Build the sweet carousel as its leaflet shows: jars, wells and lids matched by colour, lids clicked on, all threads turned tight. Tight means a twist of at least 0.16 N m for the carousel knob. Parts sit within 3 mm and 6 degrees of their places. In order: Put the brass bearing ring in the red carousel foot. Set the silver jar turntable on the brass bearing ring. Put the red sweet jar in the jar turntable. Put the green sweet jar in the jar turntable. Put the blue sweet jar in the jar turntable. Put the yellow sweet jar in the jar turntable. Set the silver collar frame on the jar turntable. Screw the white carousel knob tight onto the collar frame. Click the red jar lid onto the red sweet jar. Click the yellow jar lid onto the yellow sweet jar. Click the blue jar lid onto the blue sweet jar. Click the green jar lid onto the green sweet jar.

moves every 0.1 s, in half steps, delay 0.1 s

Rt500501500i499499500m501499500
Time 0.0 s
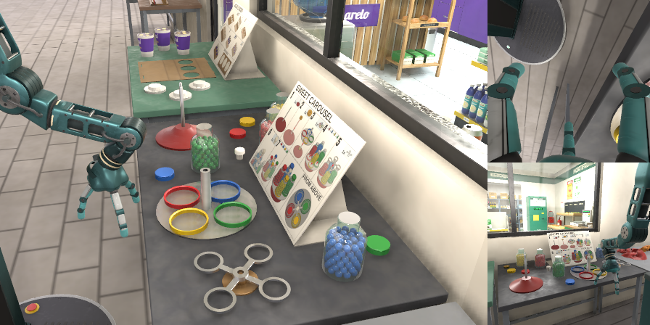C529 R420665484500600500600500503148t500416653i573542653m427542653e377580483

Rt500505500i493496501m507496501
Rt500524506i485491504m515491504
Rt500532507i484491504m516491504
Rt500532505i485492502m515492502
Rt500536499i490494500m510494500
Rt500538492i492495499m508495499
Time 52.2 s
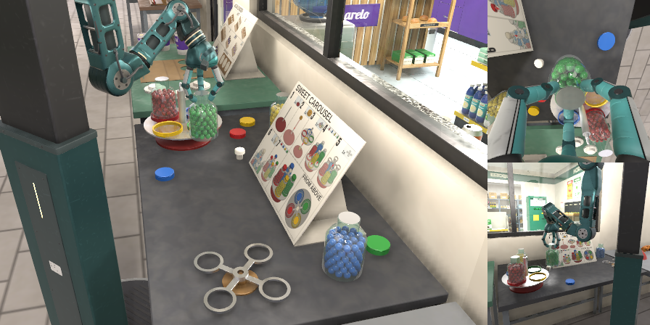C529 R471612568500600500404500529040t500474651i526515651m475515650e419585526

R484496603501478502500
R483502599501478502500
R488504584501480502500
R490502563500486500500
R496500532502492499500i463477475
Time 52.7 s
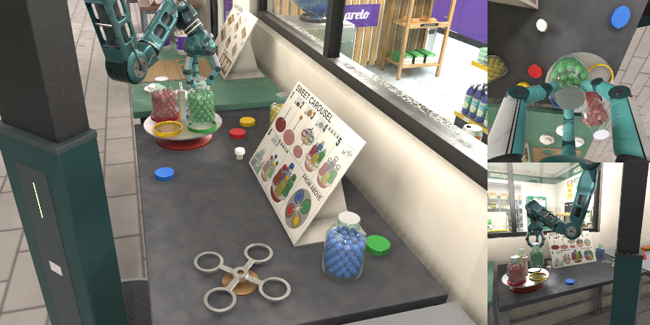C529 R467611593500600499400500510040t500474651i526515651m475515650e424583541

Ri463477475
Ri463477475
Ri463477475
Ri463477475
Ri463477475
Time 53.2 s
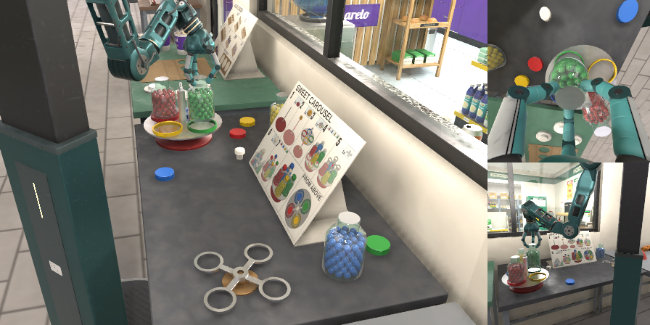C529 R466612597500600500400500506040t500474651i526515651m475515650e425582543

R498506501i464477475
R497522499i464477475
R499532498i464477475
R499530498i464477475
R500524500i464476475
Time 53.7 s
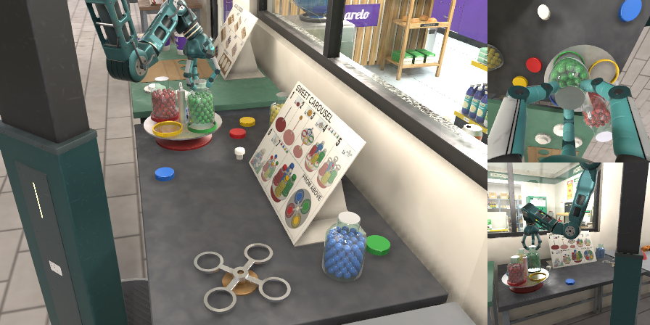C529 R466616597500600500400500506040t500474651i526515651m475515650e424583542

R501518502i464476474
R502510503i464476474
Ri464476475
Ri464476475
Ri464476475
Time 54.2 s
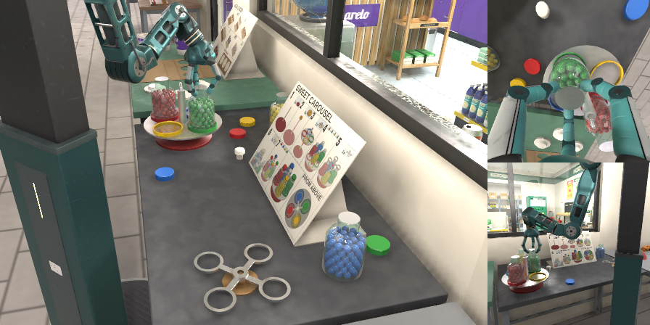C529 R466620597500600500400500506040t500474651i526515651m475515650e424583541

Rt500527486i465477477m532481480
R498504501500502500500t500514495i482488492m517490493
Rt500499500i499500500m500500501
Ri501500500m499500500
Rt500499500i501501500m499501500
R498484501t500499500i501501500m499501500
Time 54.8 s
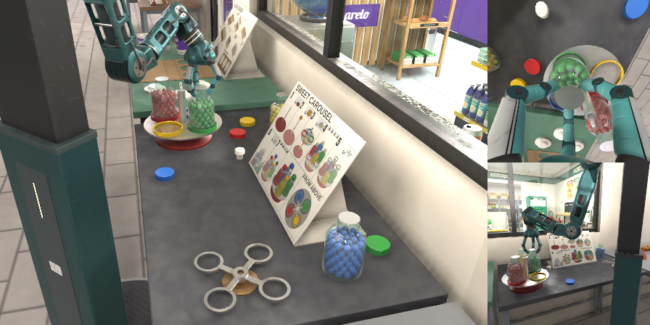C529 R466620597500600500400500507045t500471652i528516651m473515651e424583541

R502452499t500498500i502501500m497501500
R520428486t500488500i508505501m491505501
R546424468t500484500i512507501m488507501
R566430455t500487500i509505500m491505501
R576436448498502501500t500494500i504502500m495503501
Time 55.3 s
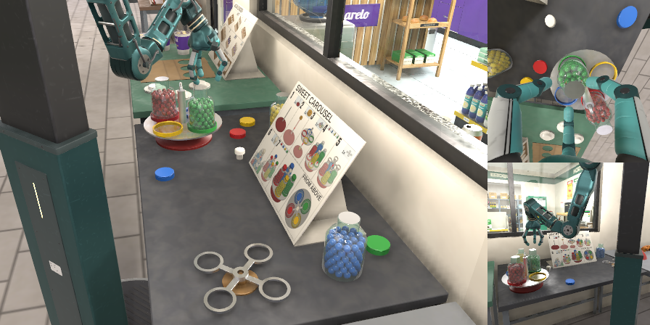C529 R472607594500600500400500507067t500458652i537521652m464521652e427582544

R581444444
R584454442500502500500
R584462439500504500500
R586468438
R588472437499502498500
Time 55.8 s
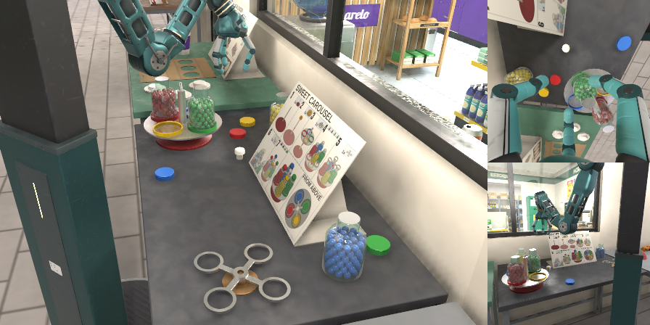C529 R494594579499600500400499510073t500455652i539522652m461522653e439579546

R588476437499502498500
R588476437499504498500
R590478437
R590482437499504498500
R590488437
